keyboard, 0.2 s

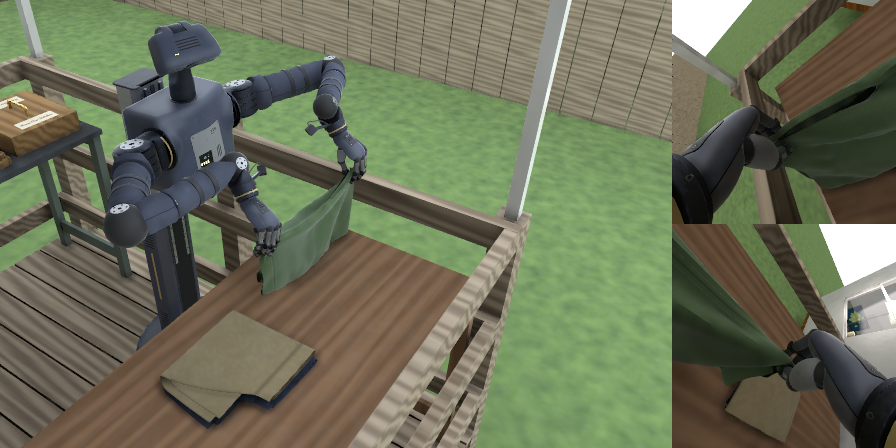R -171 983 1235, -17 96 -21, 87 5 -48, 0, tips 19 53 119, 23 64 127, 4 48 123, -12 49 122, -27 51 109. L 54 982 1586, -4 100 3, -84 -5 54, 0, tips 17 -45 122, 21 -59 126, 4 -57 124, -13 -51 122, -28 -53 109. Base. Camera 1224, 1 59 81, 100 -2 0

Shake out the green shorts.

R> d2 f1 s1 L> d2 f1 s1 B 31 0 0.0
